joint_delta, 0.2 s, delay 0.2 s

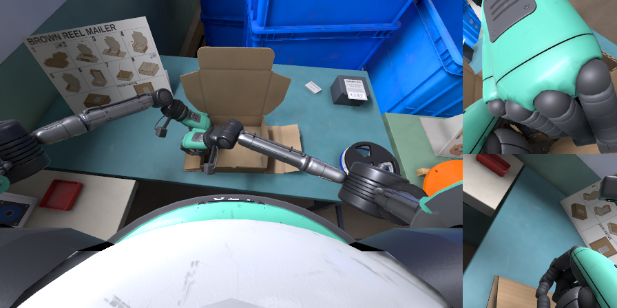R joints 30 18 -69 95 41 -44 -9, 342 132 63, 4 14 -99, 31 94 15, 0, tips 14 42 104, 20 51 106, 7 44 67, -10 41 59, -22 40 54. L joints 50 41 -79 80 100 -51 -72, 423 109 38, 0 0 -100, 6 100 0, 0, tips 16 -47 122, 20 -59 125, 5 -59 125, -13 -58 121, -28 -57 109. Torso joints 389. Base. Head 0 63. Camera 68 0 626, 44 0 -90, 0 -100 0

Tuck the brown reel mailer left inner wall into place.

R508509511544497462523500t503501499i501498499m500500496r500502496l500501497 L499502499500499501502500t500488495i501509497m499502499r500501499l500501499 B500500500
